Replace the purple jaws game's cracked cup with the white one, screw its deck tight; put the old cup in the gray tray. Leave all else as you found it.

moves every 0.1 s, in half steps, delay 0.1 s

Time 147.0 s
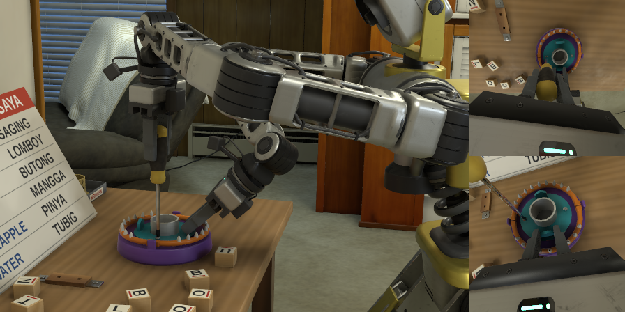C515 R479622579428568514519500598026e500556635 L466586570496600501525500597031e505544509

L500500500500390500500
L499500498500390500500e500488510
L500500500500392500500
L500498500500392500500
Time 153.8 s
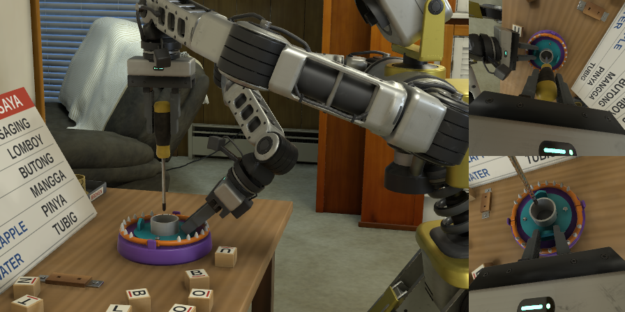C515 R479622579428568514519500598026e500555635 L469577580500600501400500494031e507534520

L508500535499402496500e504490533
L508500535499404496500e505490535
L506504532497404497500e506492532
L505508527497404497500e505496527
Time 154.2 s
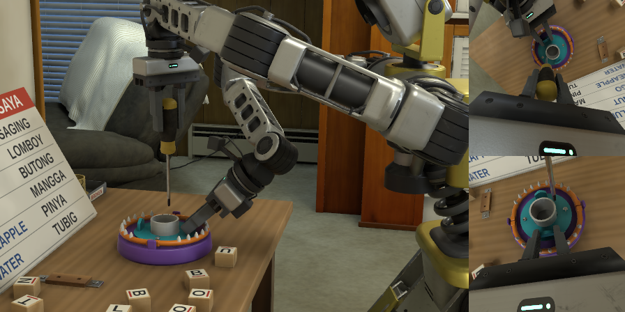C515 R479622579428568514519500598026e500556635 L471577588502600501431502428031e508532528

L502516522497404497500e502500522
L500522516497408497500e501502514
L499522508499426498500
L500516503497450500500
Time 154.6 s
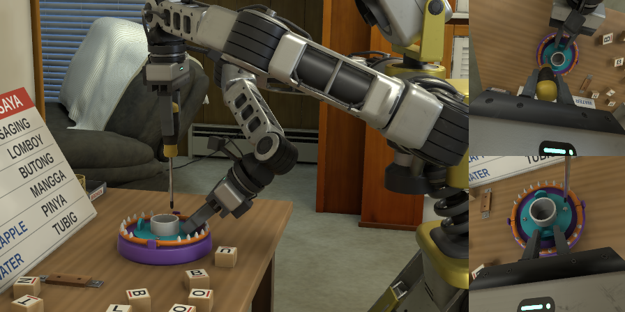C515 R479622579428568514519500598026e500555635 L471582592504600501499501400031e508533531

L498508501499474498500
hold
hold
hold
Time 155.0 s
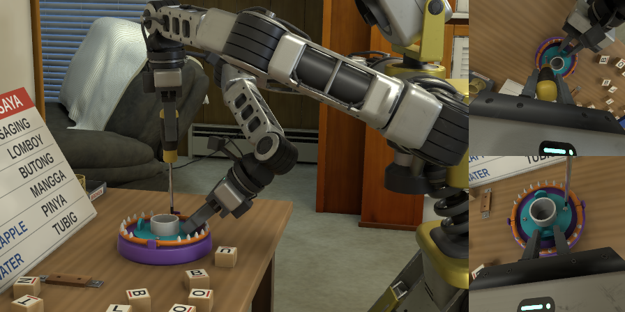C515 R479622579428568514519500598026e500556635 L471583592504600501511500401031e508533532

L500508500
L500516500498500501500
L499516498
L500512500500506500500
